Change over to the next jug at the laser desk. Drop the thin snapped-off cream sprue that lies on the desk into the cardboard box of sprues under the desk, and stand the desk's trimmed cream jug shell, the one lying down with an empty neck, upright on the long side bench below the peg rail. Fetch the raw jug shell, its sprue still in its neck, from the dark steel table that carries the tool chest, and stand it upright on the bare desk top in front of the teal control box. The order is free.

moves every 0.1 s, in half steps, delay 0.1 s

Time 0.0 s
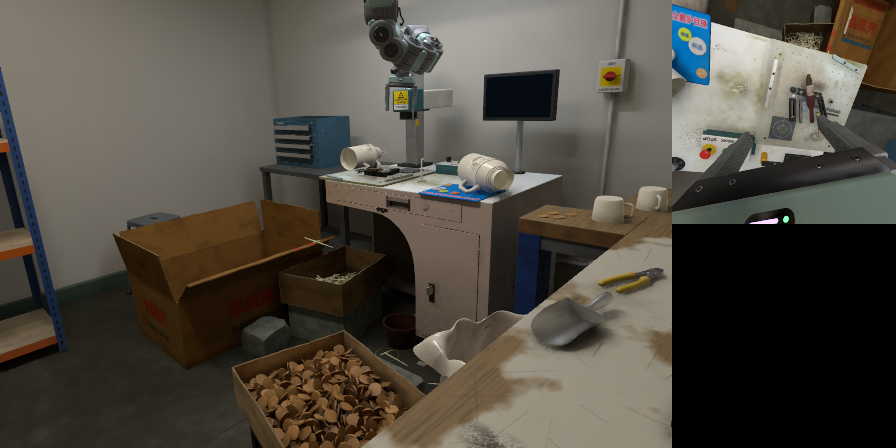C516 R574524787495599513407490535110e595465728

hold
B497501499
B491505497
B482510494
B473515490
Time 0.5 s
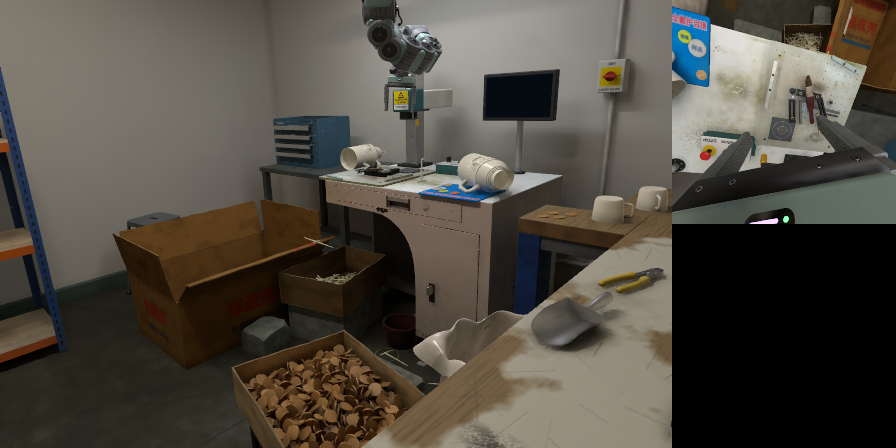C516 R571524785495599513407490536110e592465726

B465519487
B458523485
B452527483
B448530481
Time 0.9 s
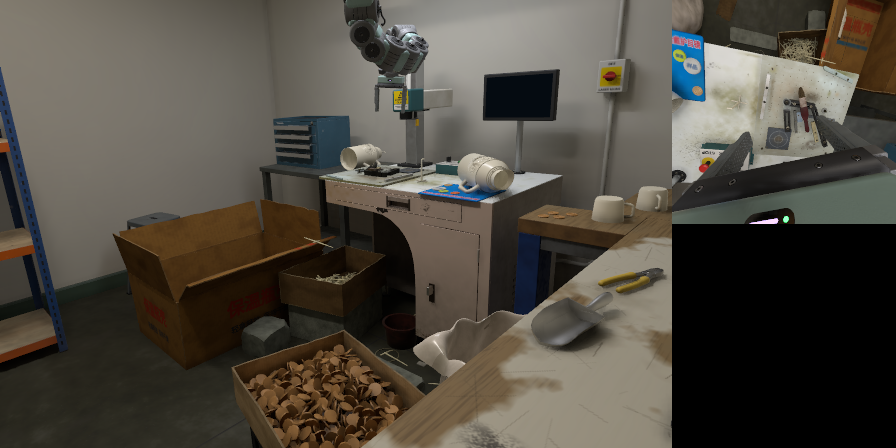C516 R554524777495599513409490541110e575465718

B445531480
B443532480
B442532479
B443532479
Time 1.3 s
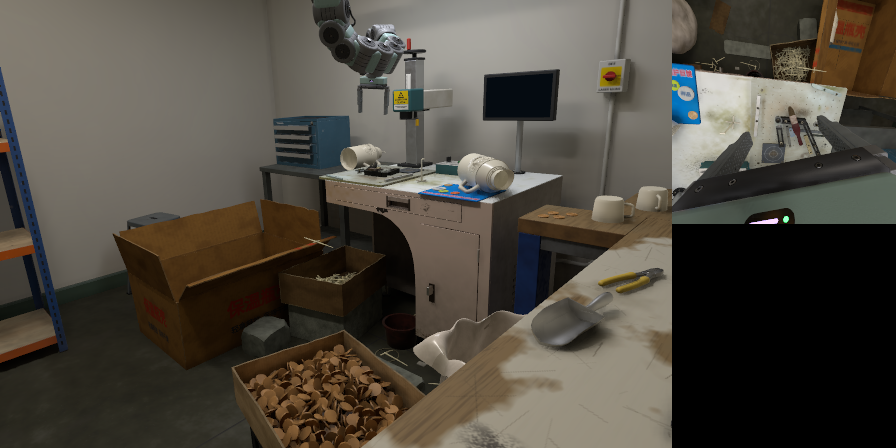C516 R534524767496599513412490547110e550465708

B446531481
B450528482
B455525484
B461522486
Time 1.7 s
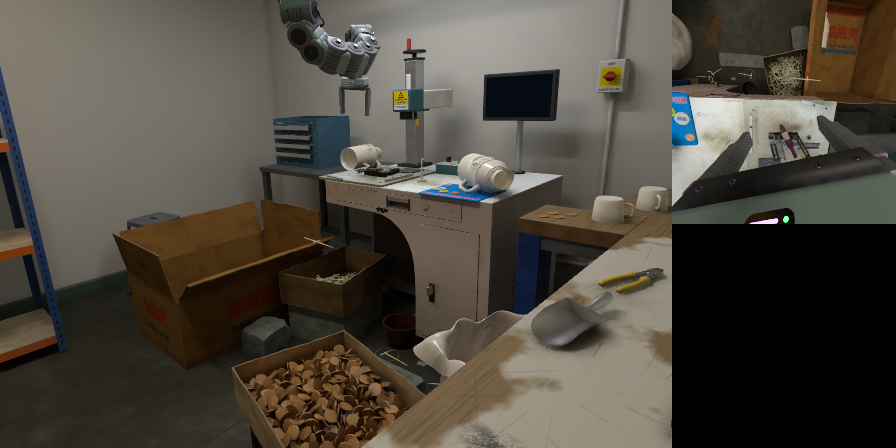C516 R517524761497599513415490551110e528465700

B469518489
B477513491
B485508494
hold
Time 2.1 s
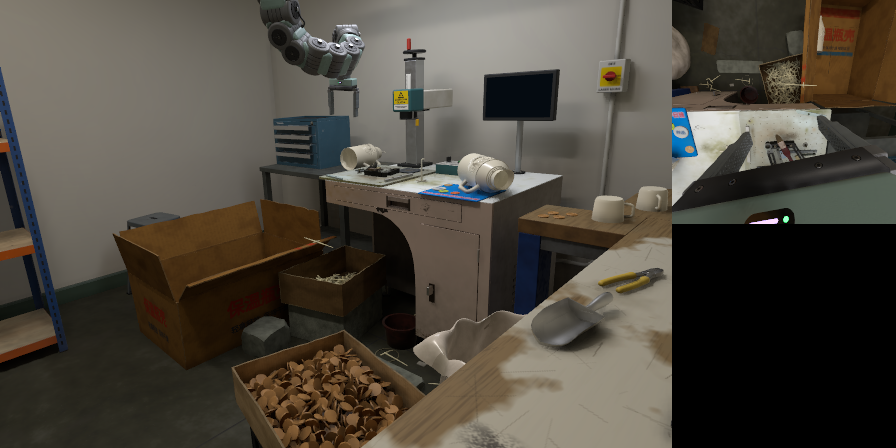C516 R508524758497599513416490554110e517465697

hold
hold
hold
hold
R500502500
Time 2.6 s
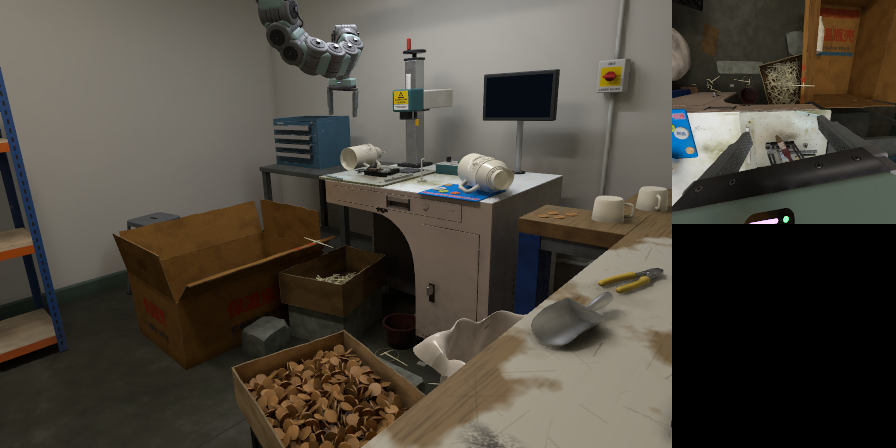C516 R508524758497599513416490554110e517465697

R500510500e500510500
R500520500e500520500
R500530500e500532500
R500540500e500540500
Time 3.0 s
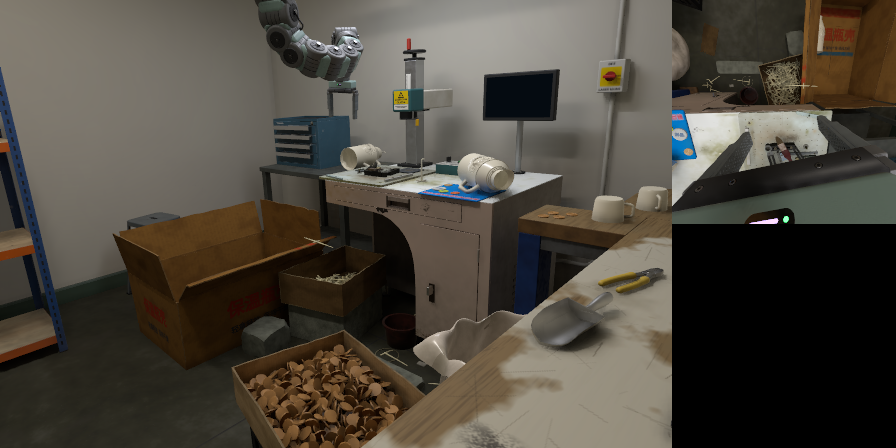C516 R508528758497599513416490554110e517469697

R500550500e499546498
R500554500e498550499
R500548500e498546499
R499540498e499540498
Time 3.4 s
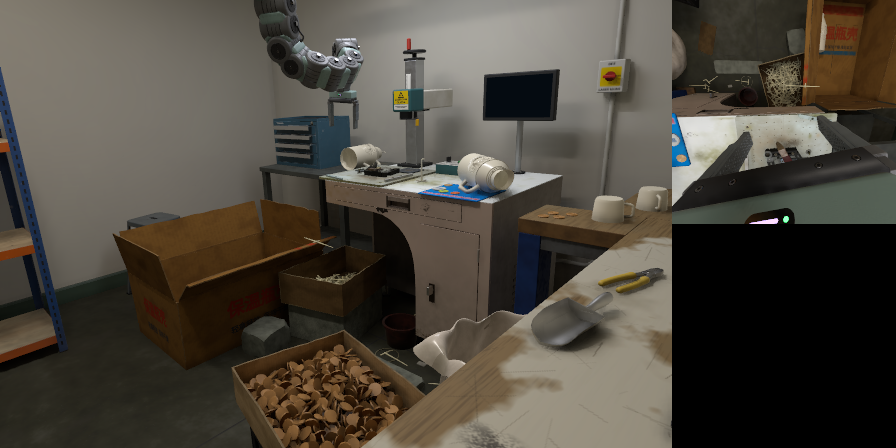C516 R508539758497599513416490554110e516479696

R500538500e499538498
R500538500e500538500
R500538500e500538500
R500536500e500538500
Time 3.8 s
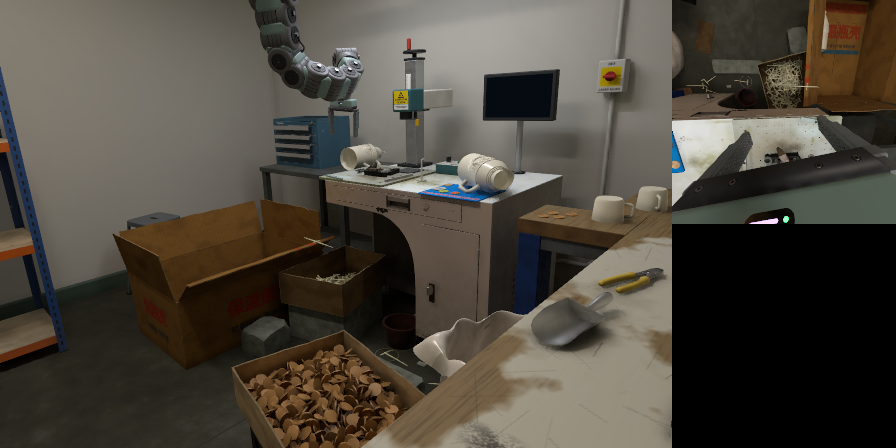C516 R508547758497599513416490554110e516487696

R500536500e500538500
R500540500e500538500
R499540498e500538500
R499536498e500538500
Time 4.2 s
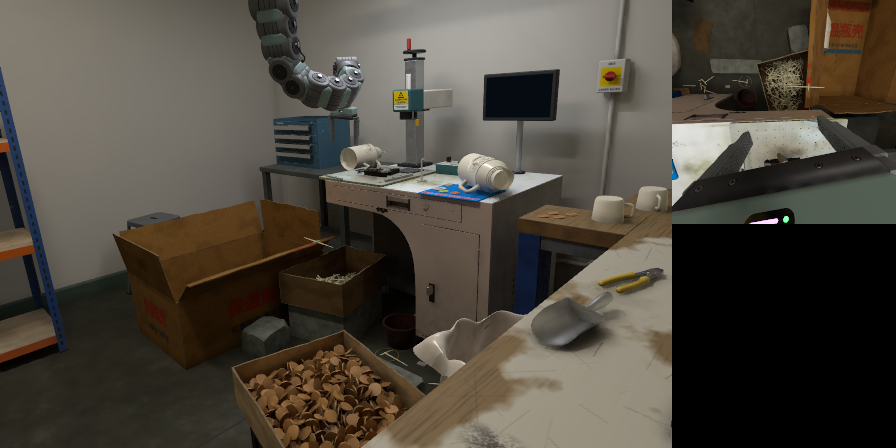C516 R508556758497599513416490554110e516496696

R500536500e500538500
R500538500e500538500
R498538501e500538500
R500538500e500538500
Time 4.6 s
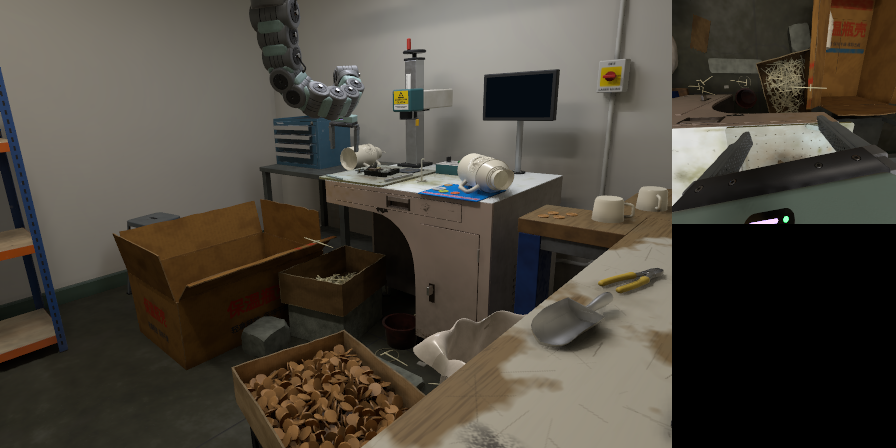C516 R508563758497599513416490554110e516504696

R500536500e500536500
R500536500e500534500
R500534500e501534502
R500528500e502532501
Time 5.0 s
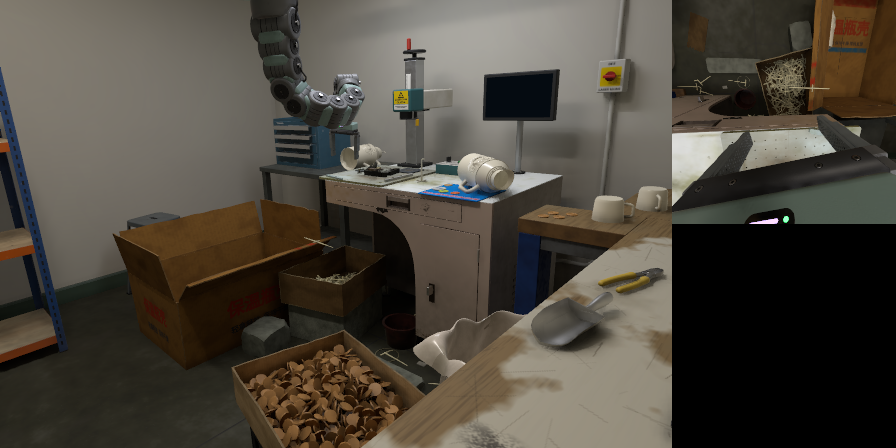C516 R508571758497599513416490554110e516511696

R500518500e503526503
hold
hold
hold
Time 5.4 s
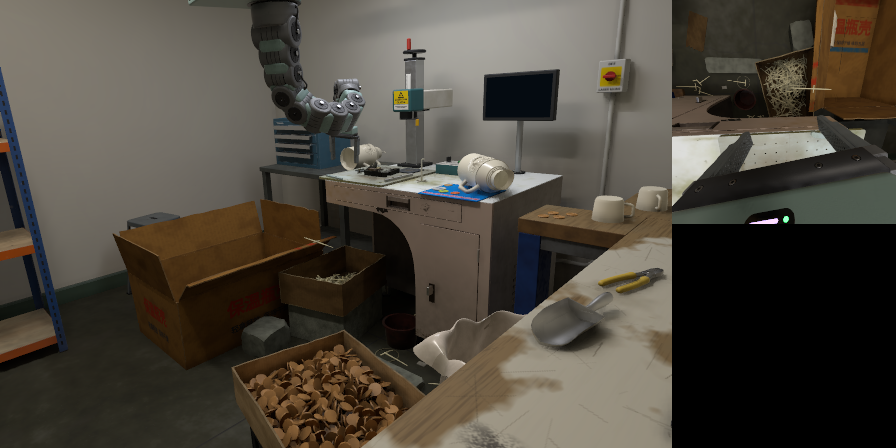C516 R508573758497599513416490554110e517515697

hold
hold
R518522497500516500460e504500484
R536544493502536501460e504510472
R551550489507554502460
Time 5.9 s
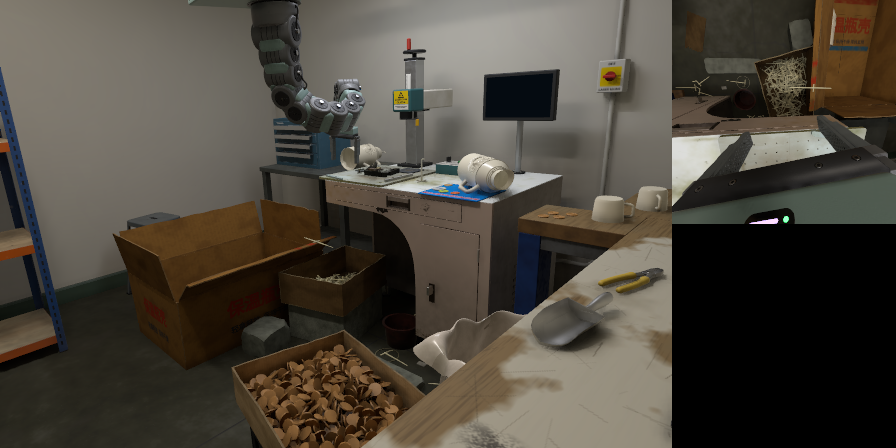C516 R510576758498599514421490560110e517515694

R558542491511568503500
R561522494516576504500
R558502499518578505460
R552484501521576506460
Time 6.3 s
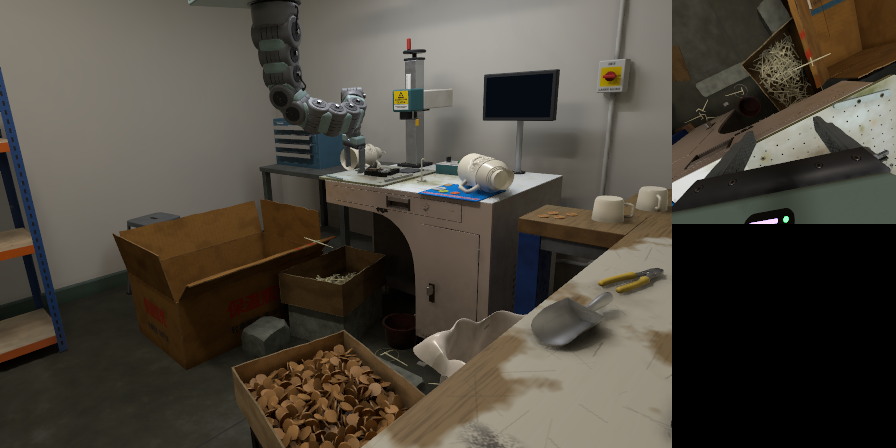C516 R522583757504598521460482590089e519519686

R549472502524574509466
R549462504524574511500
R549458504523574514500
R554458505522574518500
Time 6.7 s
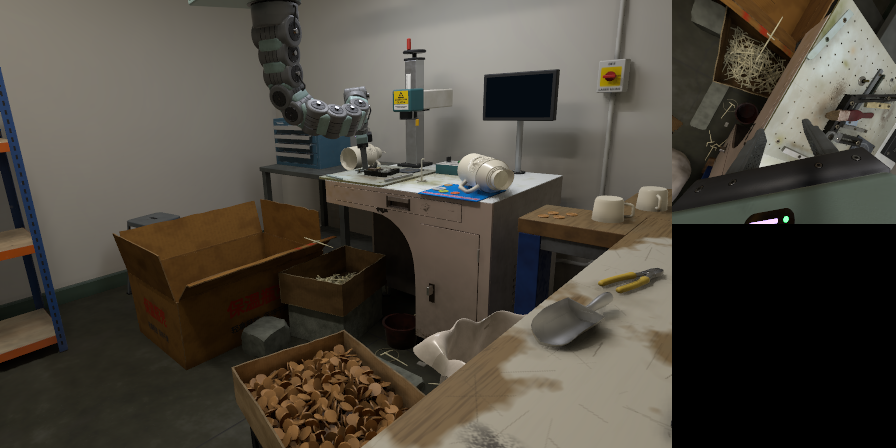C516 R533576757512594533514465593053e520520679

R559460503523574520500e518486484
R564462504521574521500e520482492
R568466502517576522500
R573474501515576523500
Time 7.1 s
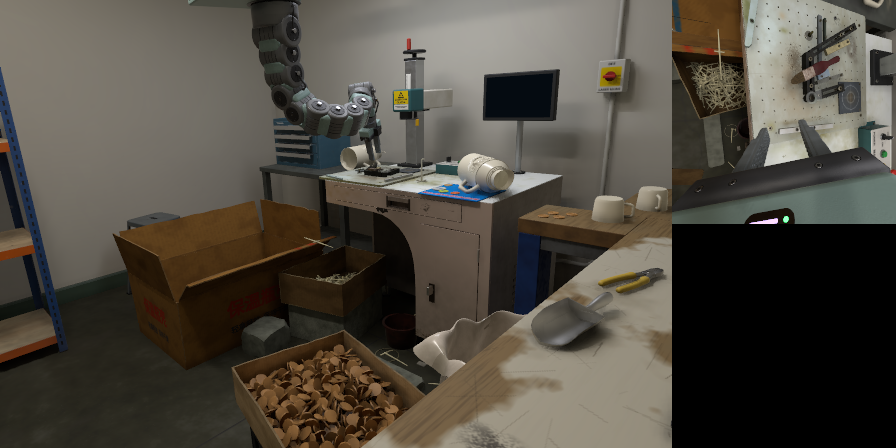C516 R548567758519590539570460559050e524517678

R579484497511576522500
R582492496509576522500
R585496499510576520500
R588502494510578518500
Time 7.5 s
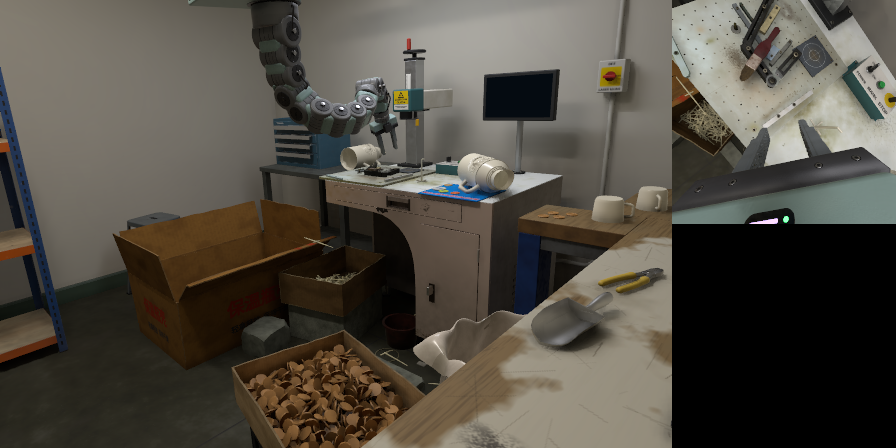C516 R563565758523591535594471515050e528516685

R586504493512578517500
R583500498515574514500
R575500498516570512500
R554496500515558508500e505488517
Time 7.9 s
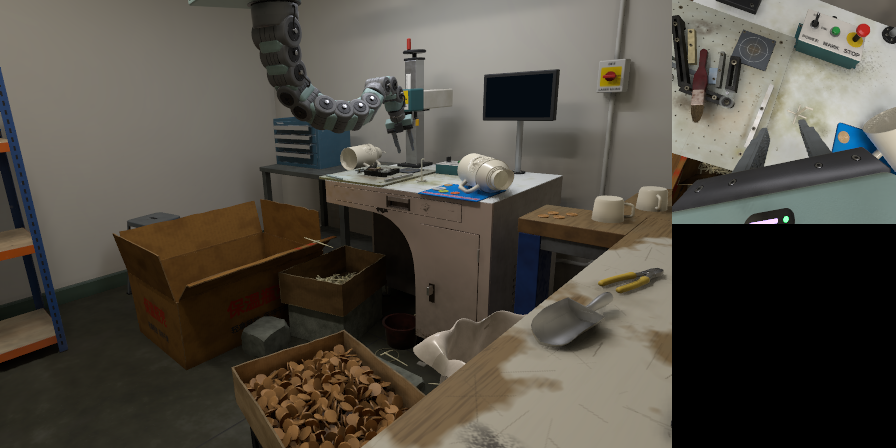C516 R581566757528592529590485460050e532514693

R535492500514542504500
R517494501509522501500
R506498500
hold
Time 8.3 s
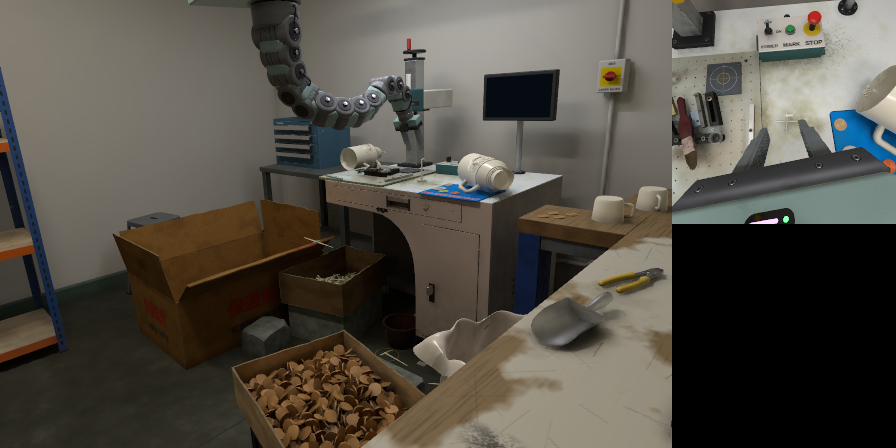C516 R587565757531591529577493437050e532513694

hold
R507524504499502498500
R517552507500506500500
R526580515500508500500
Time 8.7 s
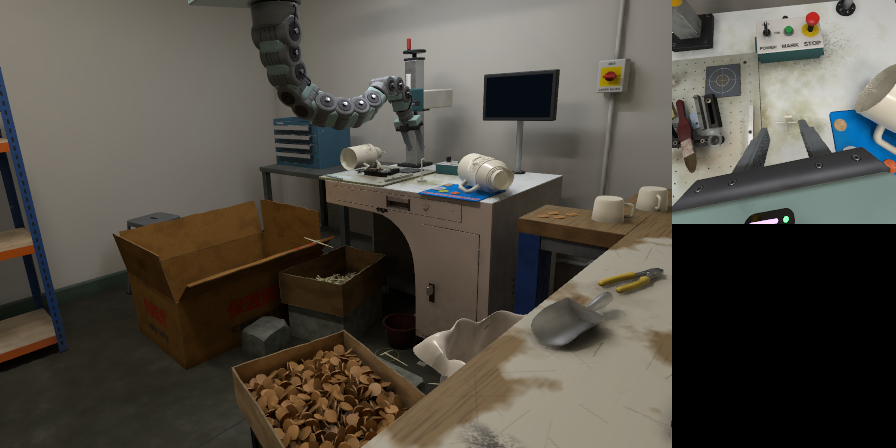C516 R589570758532591528576493435050e531516696

R534592521499506498500
R530588522
R524570518
R519546513
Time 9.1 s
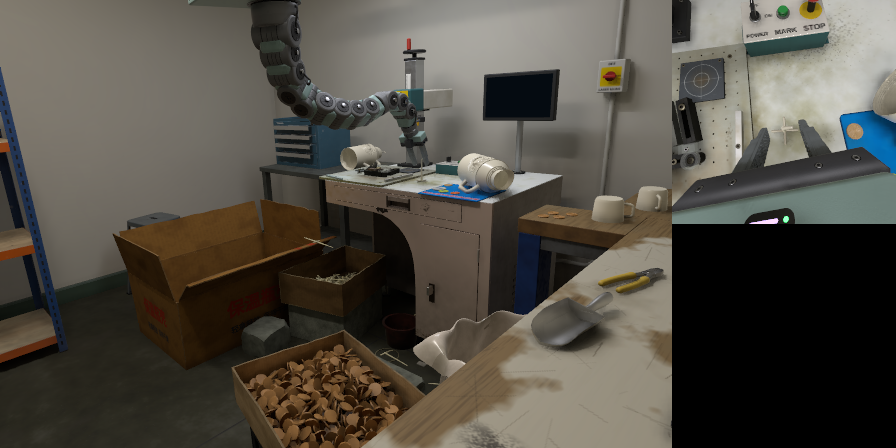C516 R596588762532591527574493433050e530521706

R509532510
R505516503
hold
hold
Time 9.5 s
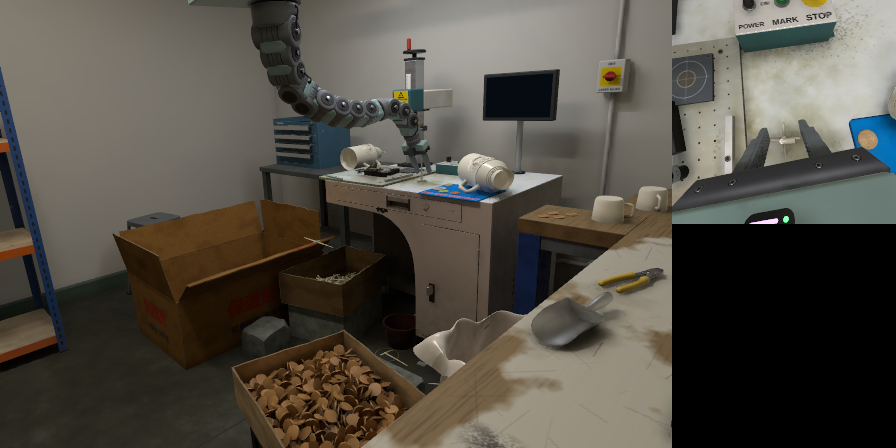C516 R597592763533590527574493433050e529522709

R500500500500500500460
R500500500500500500460
R500500500500500500460
hold
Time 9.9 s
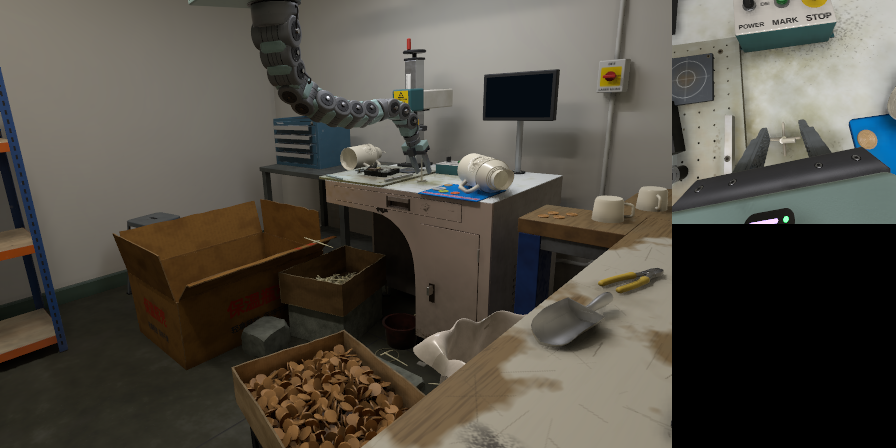C516 R597592763533590527574493433044e529522709

R500500500500500500460
R500500500500500500465
hold
hold
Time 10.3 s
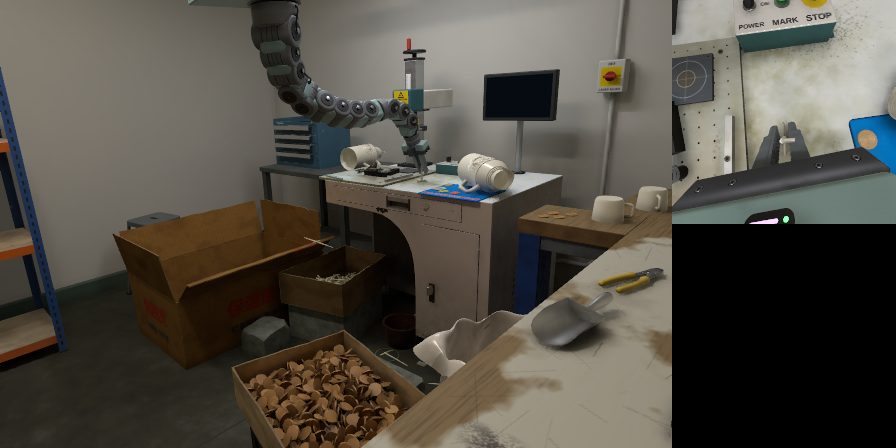C516 R597592763533590527574493433010e529522709

hold
hold
hold
hold
R500476500
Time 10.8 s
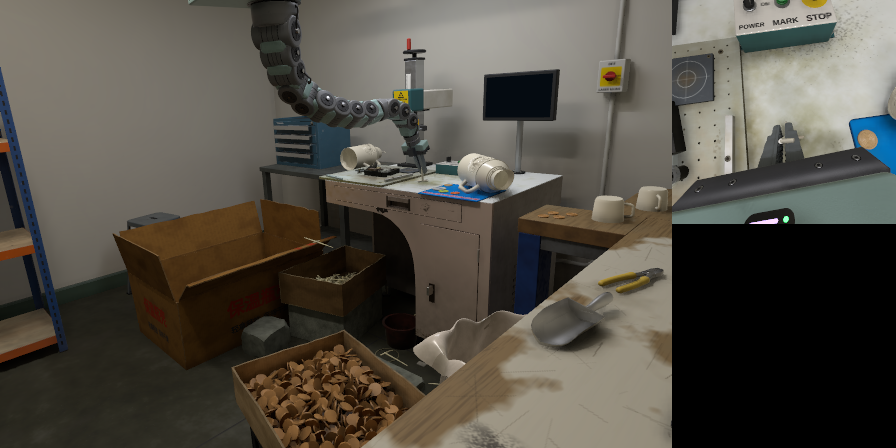C516 R597592763533590527574493433007e529522709

R499446496
R493420483
R481408466501498502500
R462426445501496504500
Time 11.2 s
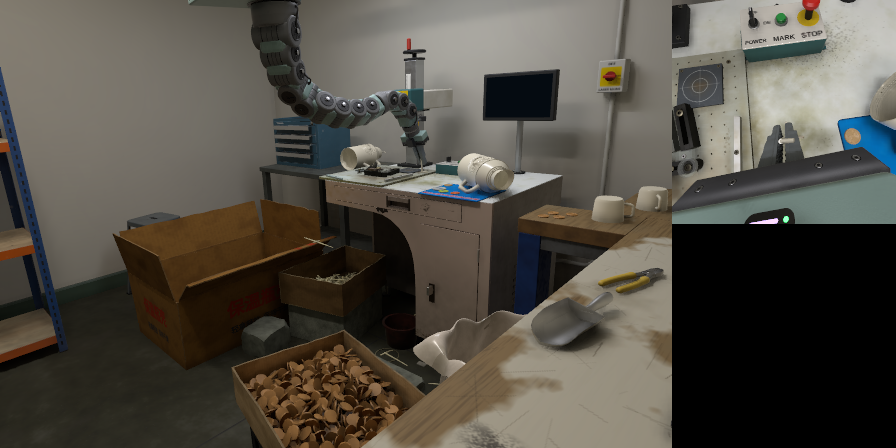C516 R595577759534590527574492433007e531518701

R447450428502494506500
R430482415500492508500e501498380
R421502411500490508500
R414522411500490508500
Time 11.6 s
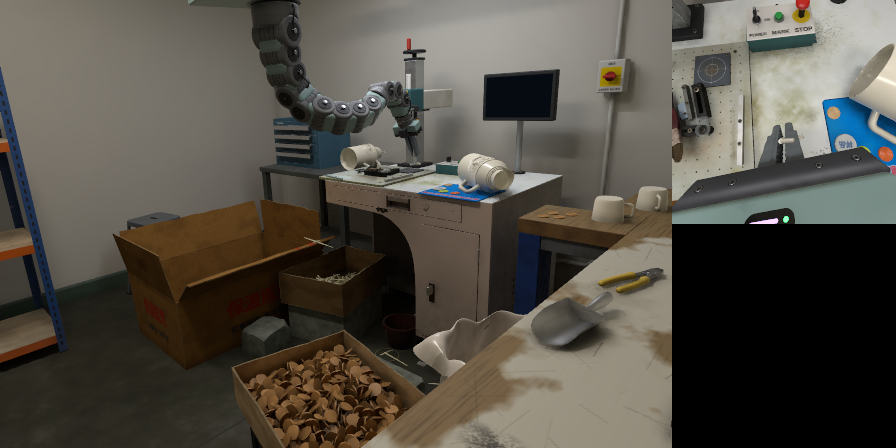C516 R581570743531590529577493437007e530518676

R411534414501490510500
R410546425503492510500
R408556432502492508500
R407566441502492508500e438536419
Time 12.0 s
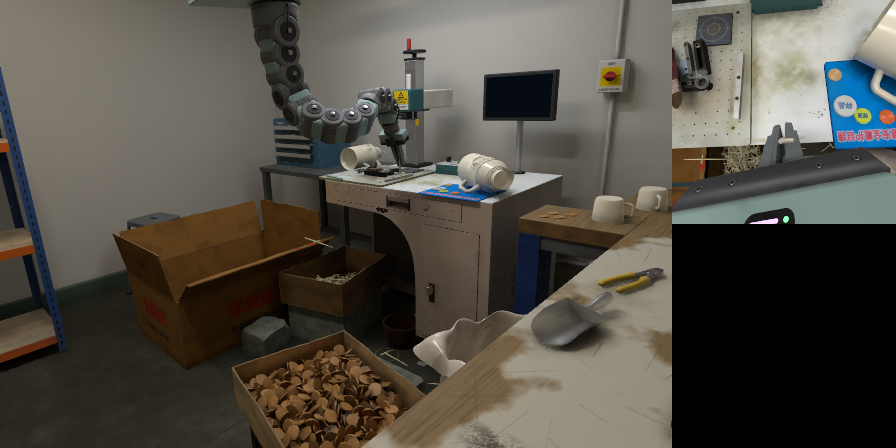C516 R562579726526591531581497441007e520526655

R406572451502490508500e434532428
R408580459502492506500
R407582470504492505500
R409588482504492505500
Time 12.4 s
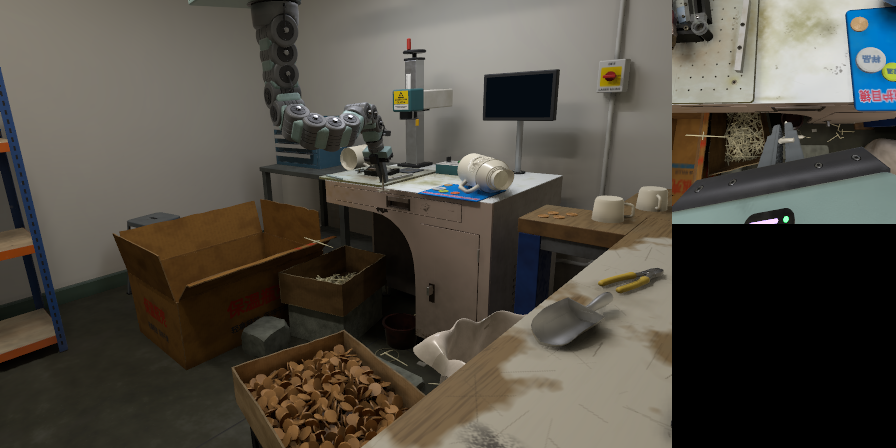C516 R540598716520592534584502446007e506533641

R414592491503494503500
R416596500501494504500
R419596508501494504500
R424594519502494501500e462548505
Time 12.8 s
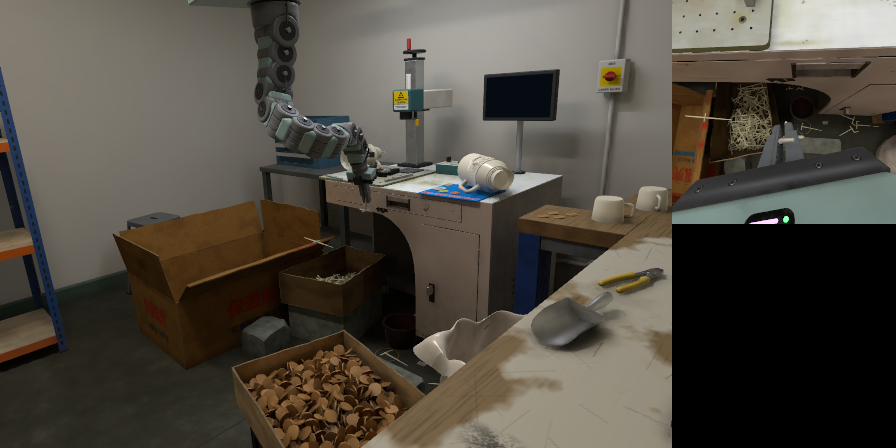C516 R525616717516592536586504450007e494543639

R428594524502496501500
R435592534
R439594539501498502500
R439596546501496502500
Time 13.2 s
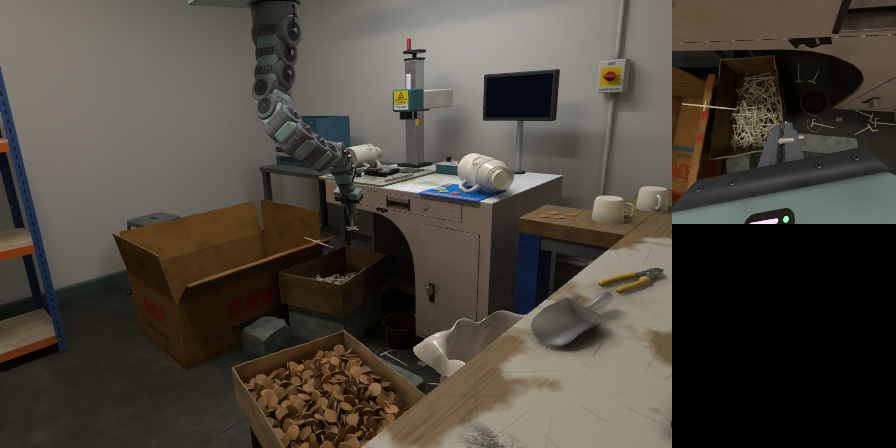C516 R511636723514592537587506452007e486555644

R442598549
R444598557502498499500
R450596561502498499500
R454596562
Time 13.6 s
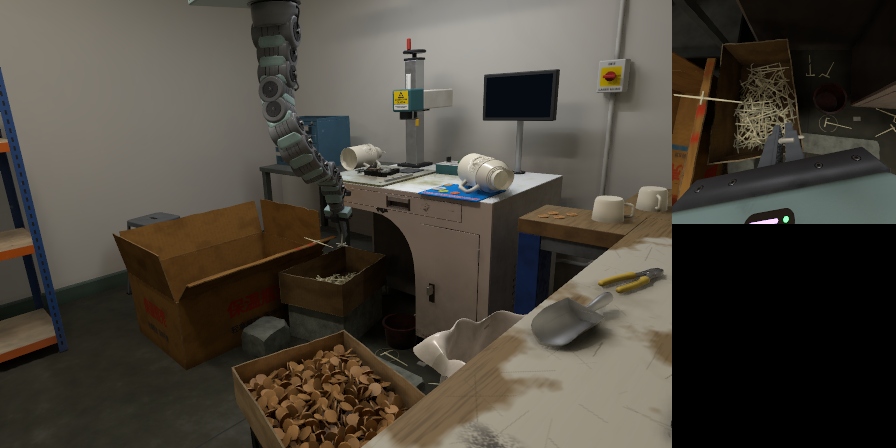C516 R500658734513592538588507453007e477568658

R458594561500498500500
R462586555
R472574546
R480560531
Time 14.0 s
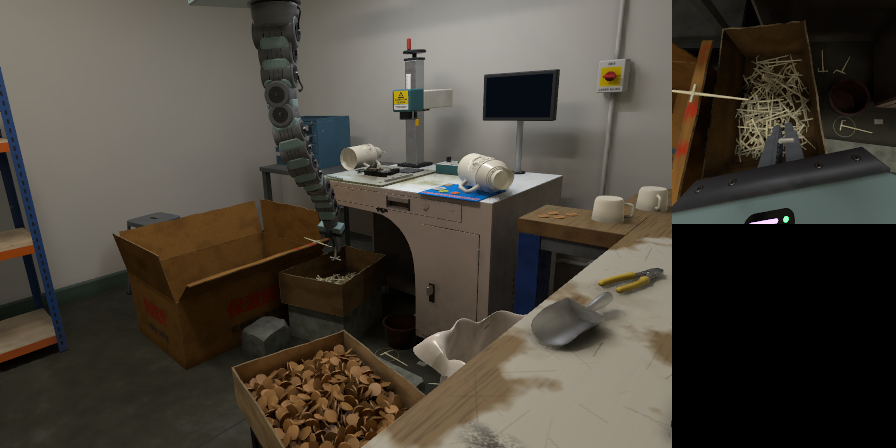C516 R492679747513592538589507454007e471573677

R487548521
R493534511
R498520507
R500510500
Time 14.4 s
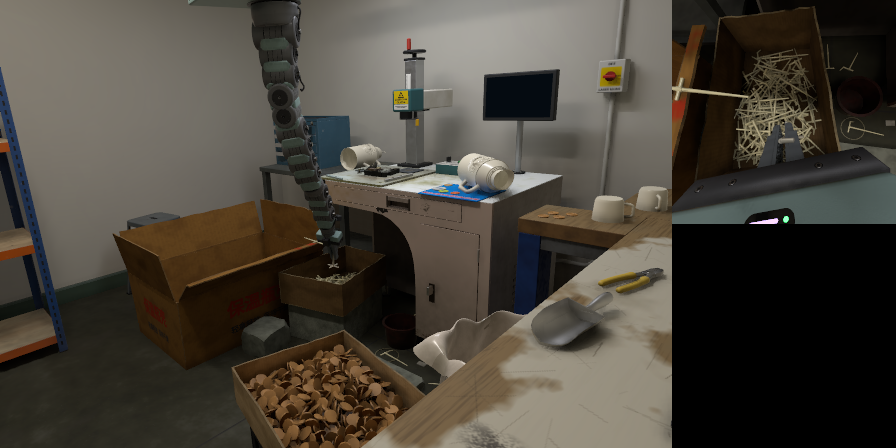C516 R491685749513592538589507454007e470574689

hold
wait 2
R500500500500500500523
hold
hold
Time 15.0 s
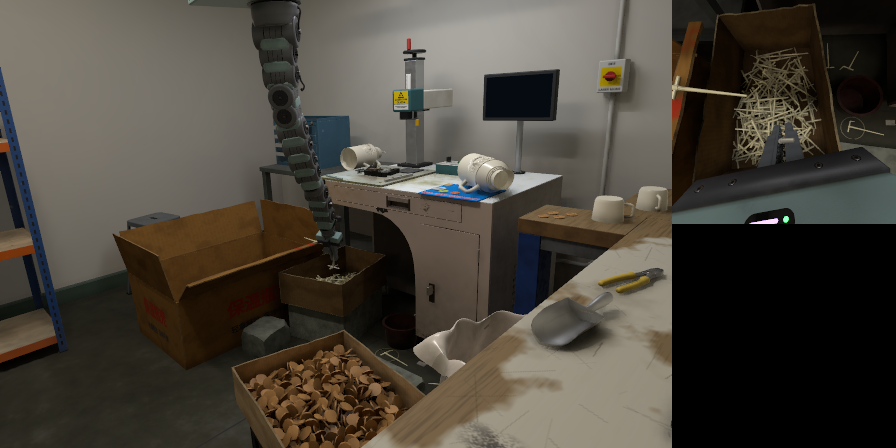C516 R491686749513592538589506454007e470573690

hold
hold
hold
hold
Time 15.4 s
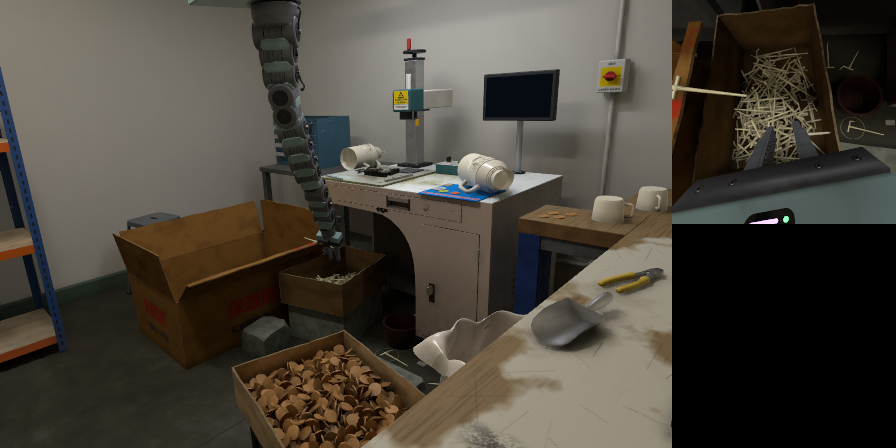C516 R491686749513592538589506454030e470573690

hold
hold
hold
hold
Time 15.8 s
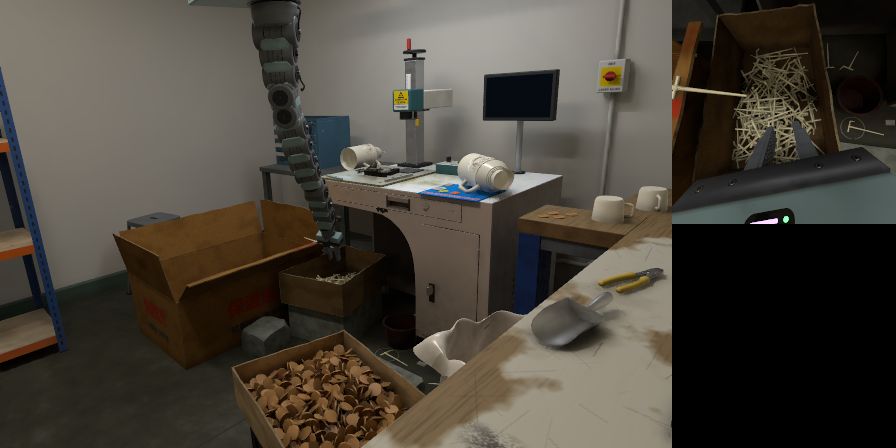C516 R491686749513592538589506454030e470573690

R500498500500500500540
R497490503500500500540
R491478505500500500540
R475456514502500499540
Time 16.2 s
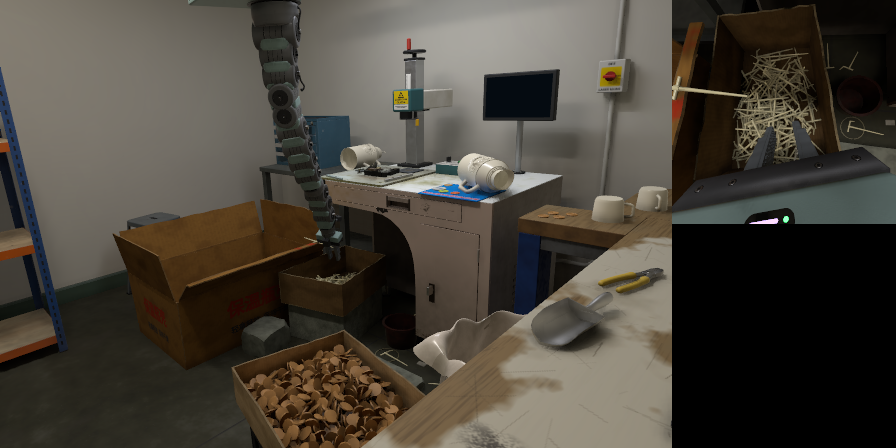C516 R490684749513592538589506454030e470574687

R457438524502500499540
R441424539504502501540e467490473
R432416552504502501540e461486489
R430412557504502501540e456482505
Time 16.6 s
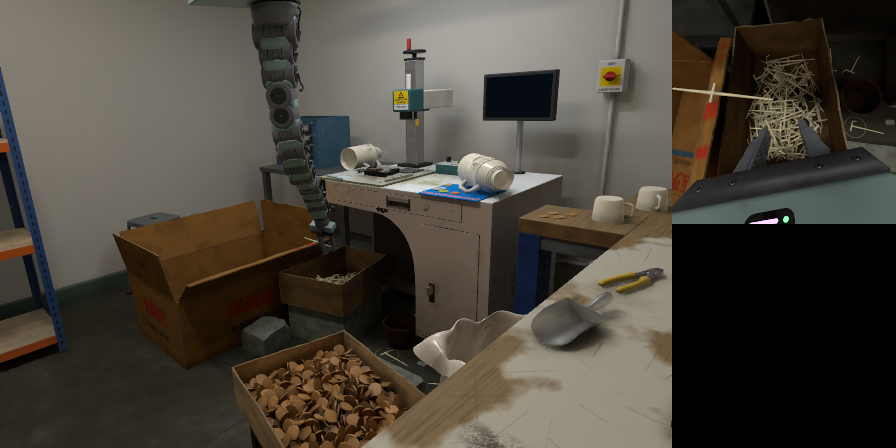C516 R481670755513591539588507453057e462572681

R431410561502502501540e455480518
R433410562502500501539e457476530
R438410565503500503500
R439408569502500506500
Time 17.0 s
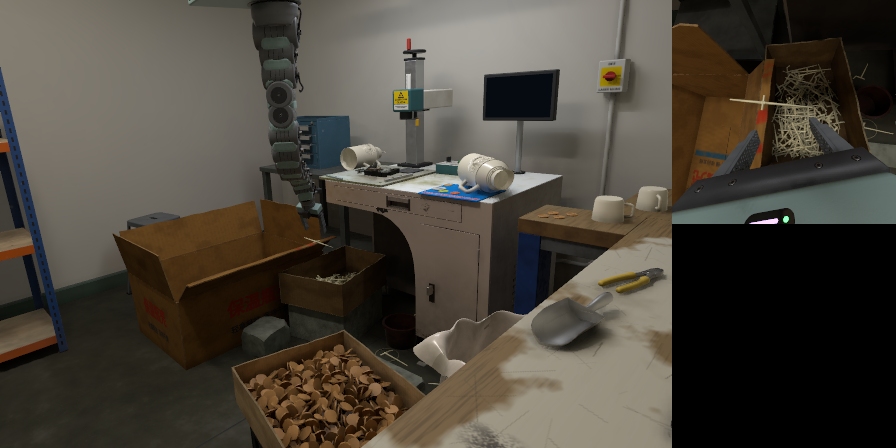C516 R467650768513590542588509453093e453567686

R443408567500498506500
R448404570498498507500
R453404573498498507500
R461400577499496509500
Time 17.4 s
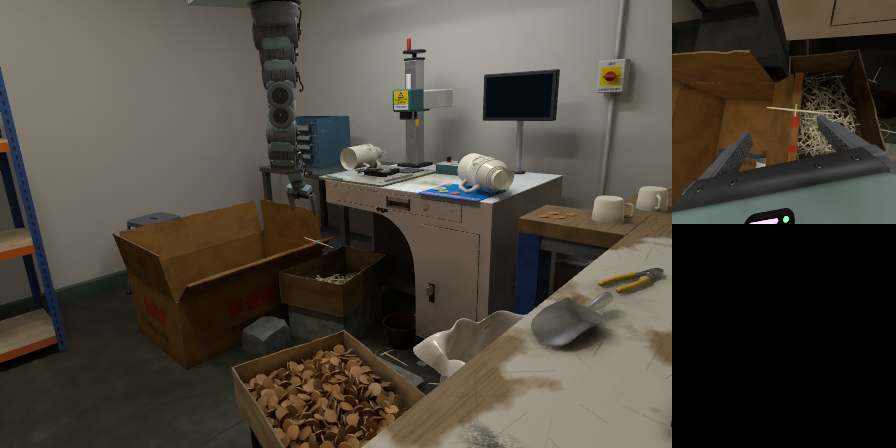C516 R454627785508590542588514454110e447559698

R464400574497496509500
R475396575495496510500
R481396575495494512500
R494394575496494514500
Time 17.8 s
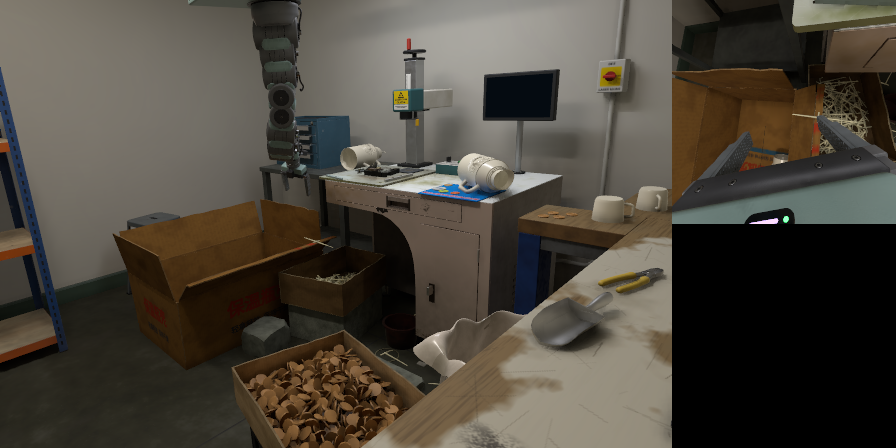C516 R449608798501591541588518455110e446547716

R505398572494494514500
R518396572494494514500
R531396568493494512500
R545402559495494512500
